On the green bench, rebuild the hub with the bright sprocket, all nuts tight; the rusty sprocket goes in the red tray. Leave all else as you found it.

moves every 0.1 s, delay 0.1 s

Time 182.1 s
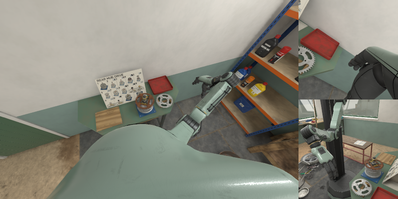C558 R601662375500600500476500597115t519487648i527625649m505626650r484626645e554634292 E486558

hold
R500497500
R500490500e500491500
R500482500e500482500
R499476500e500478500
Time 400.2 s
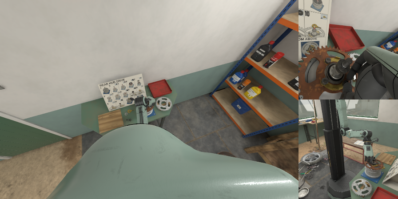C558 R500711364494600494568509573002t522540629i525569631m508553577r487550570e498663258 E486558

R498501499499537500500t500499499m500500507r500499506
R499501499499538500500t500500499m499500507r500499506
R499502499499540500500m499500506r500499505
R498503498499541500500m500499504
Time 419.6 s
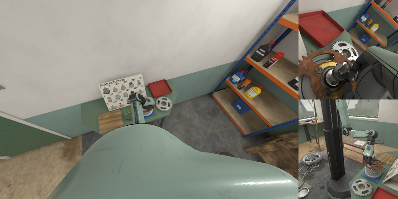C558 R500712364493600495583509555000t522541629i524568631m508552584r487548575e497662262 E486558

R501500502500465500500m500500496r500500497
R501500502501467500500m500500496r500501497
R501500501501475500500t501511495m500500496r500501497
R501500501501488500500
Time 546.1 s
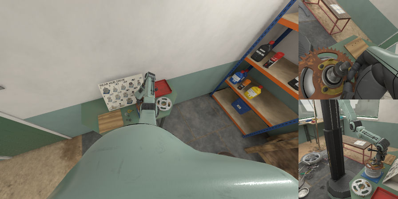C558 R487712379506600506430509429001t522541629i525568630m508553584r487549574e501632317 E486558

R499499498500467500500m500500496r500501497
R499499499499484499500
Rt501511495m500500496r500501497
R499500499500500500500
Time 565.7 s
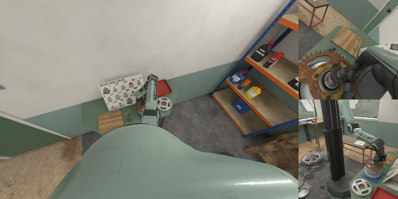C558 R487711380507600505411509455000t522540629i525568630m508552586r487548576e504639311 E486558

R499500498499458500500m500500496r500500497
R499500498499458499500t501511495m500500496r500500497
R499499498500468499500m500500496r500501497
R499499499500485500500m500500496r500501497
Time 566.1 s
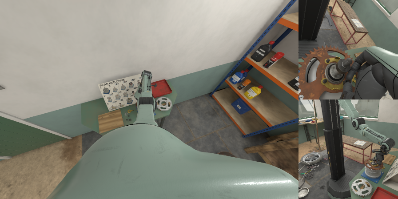C558 R487711379504600508451509413000t522541629i525568630m508552581r487549572e498628321 E486558

hold
Rm500501497r500501497
hold
Rt500505498i500496498m500500499r500500499
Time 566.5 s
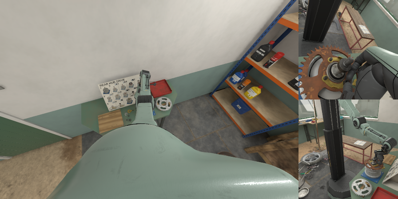C558 R487711379503600508454508412001t522541629i525568631m508553577r487550569e498627322 E486558

R499498499t500500499i500499500m500499502r500499502
R499497500500510500500t500499500i500501500m500499502
R500497501500527499500
R501498502500539499500t500497500i499505500m500500503r500500503
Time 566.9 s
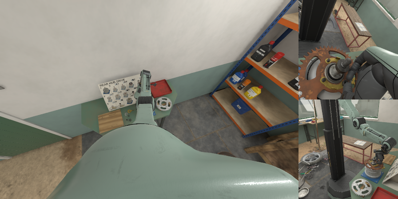C558 R487710379506600507438509422001t522540629i525568630m508552579r487549570e500631319 E486558

R501500502500543500500t500498500i499505500m500500507r500499506
R502501501501543501500t500499500m500500508r500499507
R502502501501544501500t500501500m499501507r500500505
R501503501500544500500r500500503
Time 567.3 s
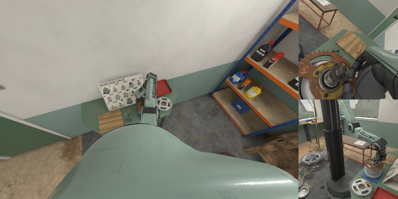C558 R487710380509600502403509476005t522538629i524573631m508552587r487548578e505643305 E486558

R501503501500538500500r500500502
R501502500501521501500m500500501
R501501500501507501500
R500501501
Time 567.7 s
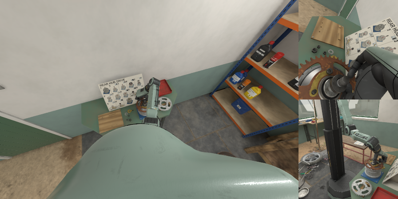C558 R488711380508600499401508512005t522539629i524573631m508552589r487548579e506649297 E486558

hold
Rt500502500i500498500
R500500499500499500500t500505500i500495500
R500500499500498500500
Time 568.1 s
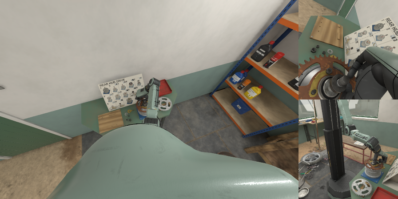C558 R488711380508600499401508511002t522540629i524571631m508552589r487548579e506649297 E486558

R500500500500498500500t500499499i500495500
R499500500500496500500i500495500
R499500500500491499500t500502498i500498499
R499500500500484499500t501507498i501496497m500500498r500500498
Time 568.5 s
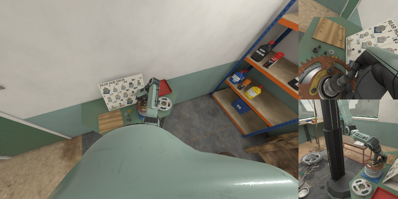C558 R488711380509600500400509504001t522540629i524567631m508552589r487548579e506648299 E486558

R499500499500471500500t501510496i501494495m500500496r500500496
R499500499500460500500t501511496i501493496
R498500498500457500500i502492495m500500496r500500496
R498500498499458500500m500500496r500500497
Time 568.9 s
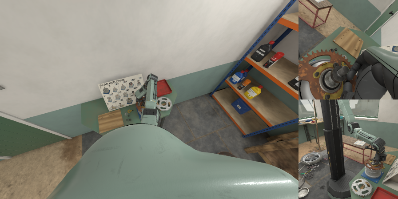C558 R487711380507600505413509452000t522541629i524568631m508553585r487548575e503638311 E486558

R498500498499458500500m500500496r500500497
R499500497500459500500i501492496m500500496r500501497
R499500498500471500500
R499500499499488499500m500500497r500501497
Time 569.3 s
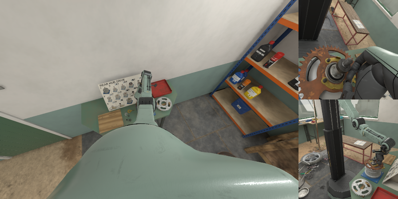C558 R487711379503600508452508413000t522541629i525568631m508553580r487549571e498628321 E486558

Rt501511495m500500497r500501497
hold
Rt501509495m500501498r500501499
R500499499t501504498i501497498m500501500
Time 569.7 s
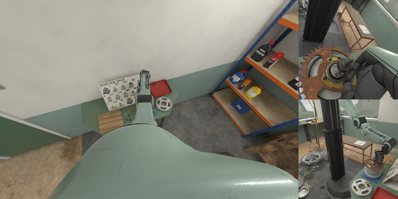C558 R487711379504600507454508412000t522541629i524568631m508553577r487550568e498627322 E486558

R500498499t500499500i500501500m500500501r500499501
R500497500500513500500r500499501
R500497501500530500500t500499500
R501498502501540500500t500499500i500502500
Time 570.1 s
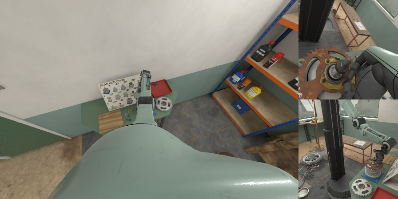C558 R487710379506600506436508424002t522540629i525569631m508553577r487550569e500631318 E486558

R501500502501543500500t500497500i499505500m500499504r500499504
R501501502500544501500t500499500m500500507r500499507
R501502502500544501500m500500507r500499507
R501504501501543500500t500501499m500500507r500500506
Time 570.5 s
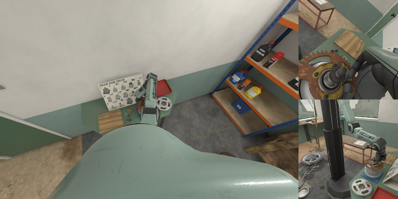C558 R487710380509600501403509479005t522539629i524574631m508552584r487548576e505643305 E486558

R501503500501535500500m500500503
R501501500501518501500m500500503r500500502
Rm500500502r500500501
hold
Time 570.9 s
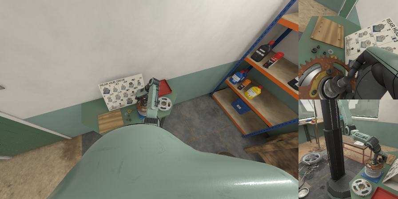C558 R488711380508600499401508512005t522539628i524574631m508552588r487548579e506649297 E486558

R500500501500500500500
R500500500
Rt500502500i500497500
R500500500500499500500t500504500i501495500
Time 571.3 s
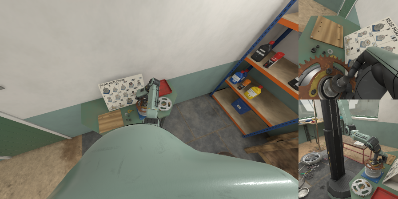C558 R488711380508600499401508512004t522540628i524573631m508552589r487548579e506649297 E486558

R500500500500498500500i501495500
R500500500500498500500t500499500i501495500
R499500500500496500500i500495500
R499500500500491500500t500501499i500499499
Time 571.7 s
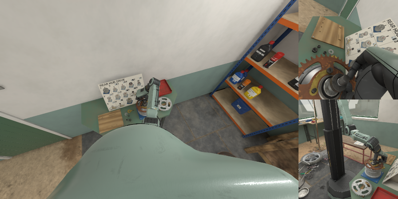C558 R488711380508600500401508507001t522540629i525568631m508552589r487548579e506648297 E486558

R499500499500481499500t501506498i501497498m500500498r500500498
R499499499500468499500t501510496i501495496m500500496r500500496
R499498499500464500500i501493496
R499498499499477500500t501510495i501491495m500500496r500500496
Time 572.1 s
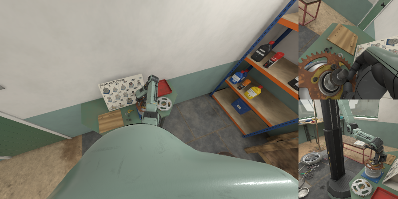C558 R487711380508600504406509467000t522541629i524568631m508552585r487548576e504641307 E486558

R499498500m500500496r500500497
R500497499m500500496r500500497
R500497499m500500496r500501497
R500498500
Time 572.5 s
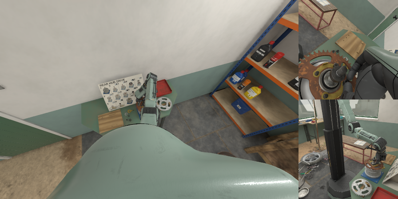C558 R487710380508600504409509460000t522541629i524568631m508552581r487549572e504640310 E486558

Rm500500496r500501497
hold
Rm500501498r500501497
hold
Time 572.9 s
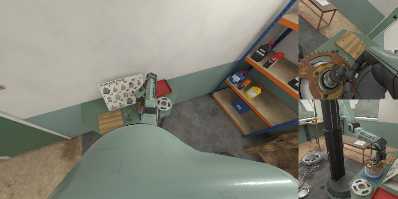C558 R487710380508600503408509461000t522541629i524568631m508552577r487550569e504640309 E486558

R500498500
R500495500m500501499r499501499
R499492500
R496491500
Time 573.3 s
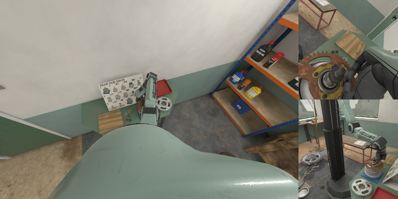C558 R487708380508600503408509461001t522541629i524568631m508554576r486551567e504640309 E486558

R488491502
R480492501500501500500
R473495498500502500500
R469499493500503500500
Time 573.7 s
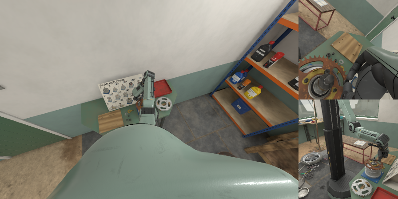C558 R479704380508600503408509462001t522541629i524568631m508554576r486551567e501641308 E486558

R468501483500504500500
R469503474500505501500
R471507465500507501500
R474511459500507500500
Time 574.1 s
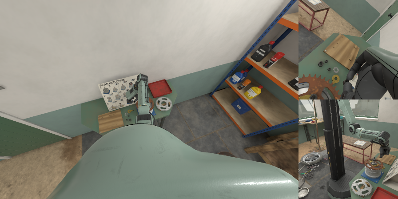C558 R465706369508600503405509470001t522541629i524568631m508554576r486551567e496649296 E486558

R478516459500507500500
R482521464500507501500
R486529468500506501500
R491536471500506501500
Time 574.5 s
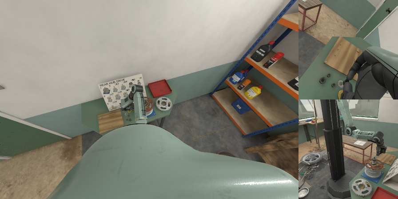C558 R457715353509600502402509480001t522541629i524568631m508554576r486551567e495658278 E486558

R496540474500506500500
R500541477500506500500
R502537481500505501500
R503533485500504501500
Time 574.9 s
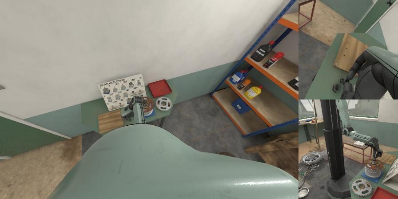C558 R456733342509600501401509489001t522541629i524568631m508554576r486551567e496661267 E486558

R503528489500503500500
R502523492
R501517496501501500500
R501513498
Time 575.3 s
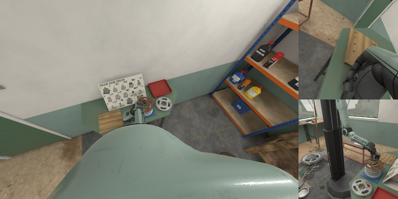C558 R457743339509600501401509492001t522541629i524568631m508554576r486551567e497662264 E486558

R500509499
R500506500
hold
hold
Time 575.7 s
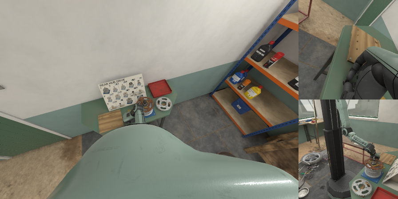C558 R457746339508600501401509492001t522541629i524568631m508554576r486551567e497662265 E486558

R500500500
E507499
E525497
E552493
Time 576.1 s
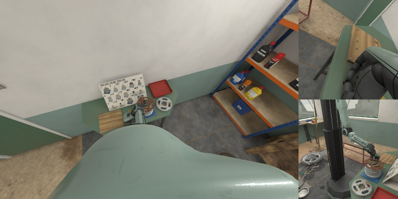C558 R461746340509600501400509495001t522541629i524568631m508554576r486551567e498662265 E488557

E581490
E609486
E633483
E650481
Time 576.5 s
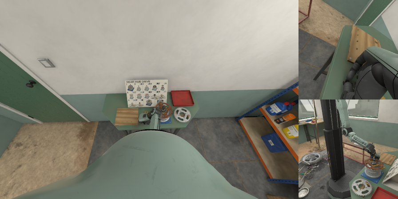C555 R510747347508600497407509537001t522541629i524568631m508554576r486551567e512663263 E512554

E661480
E664479
E660480
E648481
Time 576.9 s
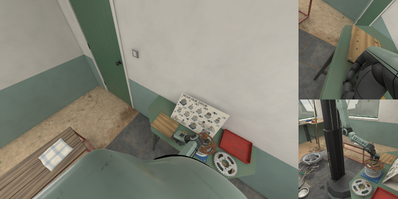C549 R584749314504600493454509588001t522541629i524568631m508554576r486551567e532665248 E553549

E629484
E604487
E575490
E544494
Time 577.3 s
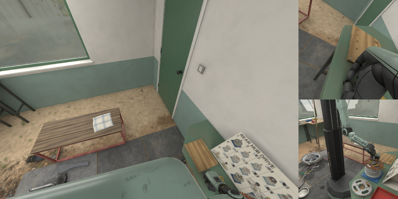C546 R615751264500600491502509600001t522541629i524568631m508554576r486551567e538666232 E582546

hold
hold
hold
hold
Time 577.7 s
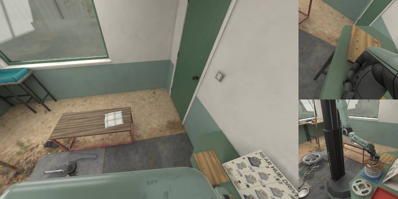C545 R617751256500600491509509599001t522541629i524568631m508554576r486551567e538666229 E586545

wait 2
Rt500508497i501493497
Rt500503499i500498499
Rt500499500i500501500
hold
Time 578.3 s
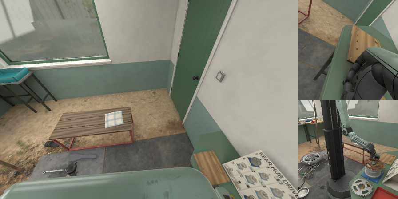C545 R617751256500600491509509599001t522541629i524568631m508554576r486551567e538666229 E586545

Rt501498500i500501500
Rt500497500i499505500m500499504r500499504
Rm500499507r500499506
Rt500499500m500500507r500499507
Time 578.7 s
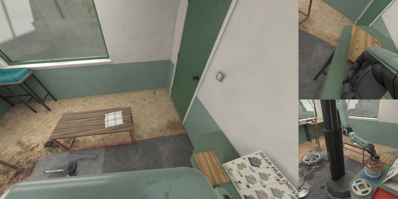C545 R617751256500600491509509599005t522538629i524573631m508553579r486550570e538666229 E586545

Rm500500507r501499507
R500499500t500501500m500500507r501499506
R500498500m500499505r500499504
R500495500m500500502r500499502
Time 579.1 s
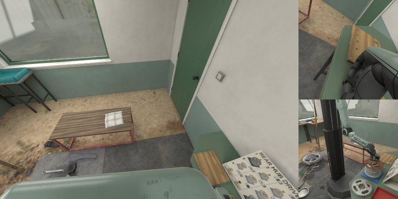C545 R617750256500600491509509599005t522539629i524574631m508552588r487549578e538666229 E586545

R500492500m500500501r500499501
R502486499500502500500m500500501
R505480499500505500500
R510473497501511500500
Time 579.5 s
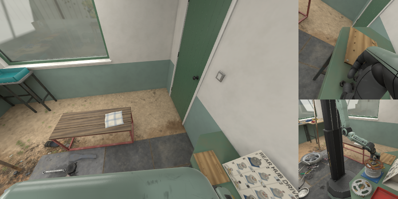C545 R618744255500600491512509599005t522539629i524574631m508552589r487548579e536667229 E586545

R516467494501517500500
R521461492501521500500
R525458490501524500500
R528458488502526499500
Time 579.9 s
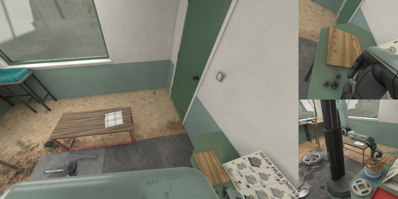C545 R627728252498600494542507590005t522539629i524574631m508552589r487548579e535667228 E586545

R529458486502526499500
R531459483501526499500
R533460480501526499500
R534462479501525498500
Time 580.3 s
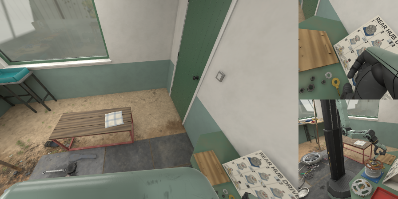C545 R641709245497600498574504567005t522539629i524574631m508552589r487548579e539666227 E586545

R534465479501524498500
R531468480501522498500
R527471482500519498500
R523476485500516499500
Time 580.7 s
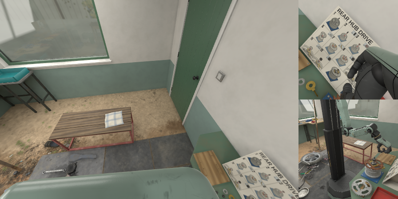C545 R655695236499600500592501538005t522539629i524574631m508552589r487548579e547664226 E586545

R519480488500514499500
R514487491499511499500
R510494493499508499500
R507500496500505500500
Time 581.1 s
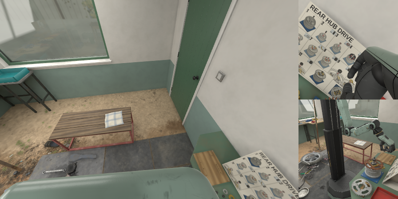C545 R661689232500600500598500521005t522539629i524574631m508552589r487548579e553662226 E586545

R503503498500502500500
hold
R500501500
hold
